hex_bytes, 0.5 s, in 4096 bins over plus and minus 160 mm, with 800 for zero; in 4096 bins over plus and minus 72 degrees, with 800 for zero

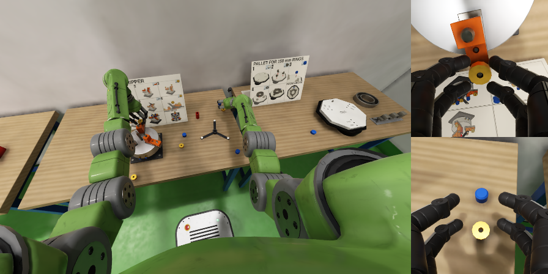R 127 662 733, -29 63 72, 93 0 37, 45, tips 18 -31 146, 18 31 146, -18 31 146, -18 -30 146. L -373 594 513, 0 100 0, -100 0 1, 20, tips 19 18 147, 18 -19 147, -18 -18 147, -18 18 147. Base. Camera 733, 0 83 56, 100 0 0

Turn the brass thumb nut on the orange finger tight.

800800800800800800A3D8008008008008008008008008008008008007FA800803804806159D688008008008008127F4800800800800800800800800800
